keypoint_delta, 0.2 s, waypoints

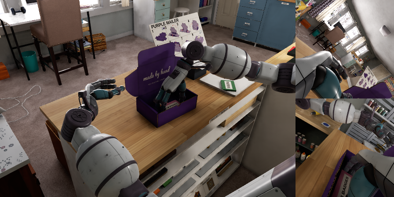R 106 603 826, 0 100 -1, -81 -1 -58, 91, tips 21 1 153, 30 112 154, 6 112 154. L -127 473 772, 77 5 64, 64 -8 -76, 40, tips 21 -28 153, 30 -88 154, 6 -88 154. Base. Camera 652, 0 57 82, 100 0 0

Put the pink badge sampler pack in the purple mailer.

R501511500486500492510500508t500505500i500498500m500497500 L500500500503499496497500503t500500500i500500500m500500500 B500500500
